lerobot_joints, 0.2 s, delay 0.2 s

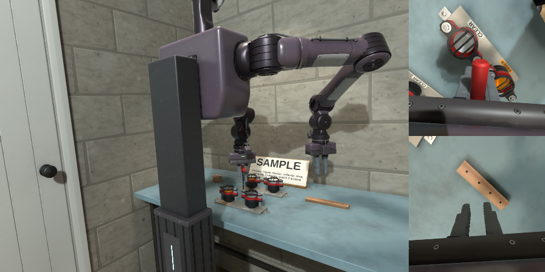R joints 89 52 -120 101 -61 -6 89, 440 -269 146, 0 0 -100, 74 -67 0, 20. L joints 88 -2 -127 114 -56 -15 66, 243 -7 124, -1 0 -100, -70 72 1, 13. Torso joints 884. Base. Camera -600 -560 439, 74 67 -11, 66 -75 -7
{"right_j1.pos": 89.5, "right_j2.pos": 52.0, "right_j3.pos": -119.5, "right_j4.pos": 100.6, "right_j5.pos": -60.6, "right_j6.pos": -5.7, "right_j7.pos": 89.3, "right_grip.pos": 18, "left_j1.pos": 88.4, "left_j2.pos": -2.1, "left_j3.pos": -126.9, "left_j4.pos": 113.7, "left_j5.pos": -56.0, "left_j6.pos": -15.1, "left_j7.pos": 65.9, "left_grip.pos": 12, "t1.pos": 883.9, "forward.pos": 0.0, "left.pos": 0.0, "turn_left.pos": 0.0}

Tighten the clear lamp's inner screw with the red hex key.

{"right_j1.pos": 89.5, "right_j2.pos": 52.0, "right_j3.pos": -119.5, "right_j4.pos": 100.6, "right_j5.pos": -60.6, "right_j6.pos": -5.6, "right_j7.pos": 89.2, "right_grip.pos": 18, "left_j1.pos": 92.5, "left_j2.pos": -6.4, "left_j3.pos": -130.0, "left_j4.pos": 113.5, "left_j5.pos": -51.4, "left_j6.pos": -12.2, "left_j7.pos": 25.0, "left_grip.pos": 0, "t1.pos": 883.4, "forward.pos": -0.1, "left.pos": -0.1, "turn_left.pos": 0.0}
